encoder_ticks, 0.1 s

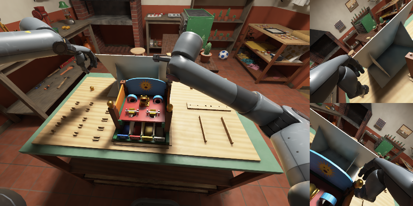R joints 61 42 -46 114 41 -93 70, 605 -43 220, 7 8 -99, 100 -3 7, 34, tips 16 21 123, 26 71 125, 6 71 124, -13 41 62. L joints 110 92 -110 104 94 -41 24, 647 352 243, 8 -1 -100, -98 20 -8, 36, tips 17 -21 124, 26 -73 125, 6 -73 125, -13 -40 67. Torso joints 625. Base. Head 3 46. Camera 131 4 541, 70 3 -72, 5 -100 0
2739,2530,1521,3343,2512,988,2850,34,16,21,123,26,71,125,6,71,124,-13,41,62,3299,3096,798,3235,3114,1586,2318,36,17,-21,124,26,-73,125,6,-73,125,-13,-40,67,625,0,0,2048,2080,2570

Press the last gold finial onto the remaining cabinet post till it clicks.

2740,2530,1522,3342,2514,987,2849,33,17,21,124,26,71,125,6,71,125,-13,41,65,3269,3036,737,3156,2963,1634,2548,35,17,-21,124,26,-73,125,6,-73,125,-13,-41,67,625,0,0,2048,2079,2569
